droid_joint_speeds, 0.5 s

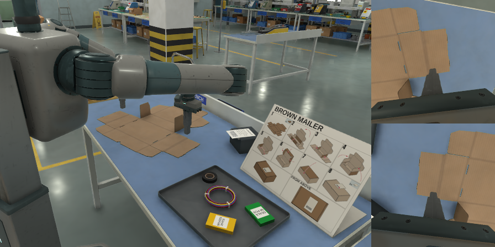R joints 82 36 -100 97 -100 75 -110, 613 -186 60, 1 0 -100, 12 99 1, 0. L joints 95 36 -123 84 98 -60 37, 673 290 59, 0 0 -100, 12 99 0, 0. Torso joints 753. Base. Camera -416 -827 684, 76 48 -43, 54 -84 1

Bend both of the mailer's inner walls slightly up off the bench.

[-0.14, 0.30, -0.08, 0.24, -0.19, -0.14, 0.00, 1.00, -0.16, 0.28, 0.03, 0.06, -0.17, 0.08, -0.13, 0.99, 0.000, 0.000, 0.000, 0.000]
